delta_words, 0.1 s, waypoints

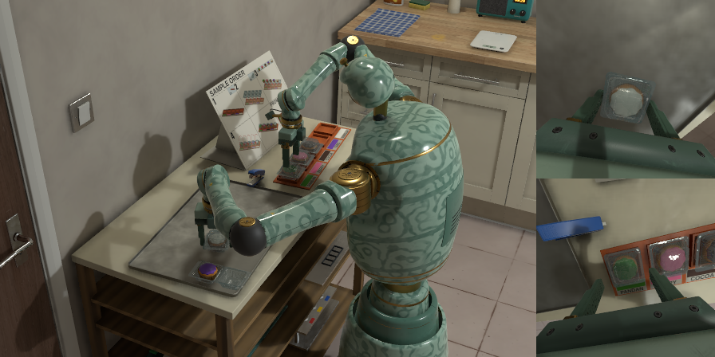R 66 1194 2061, 0 100 0, 39 0 92, 79. L -158 1245 1668, 0 100 1, 99 0 -10, 74. Base. Camera 1275, 0 53 85, 100 1 0

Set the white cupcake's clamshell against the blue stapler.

R down 1 tipaway 0 L up 20 cw 1 close 2 B500500500
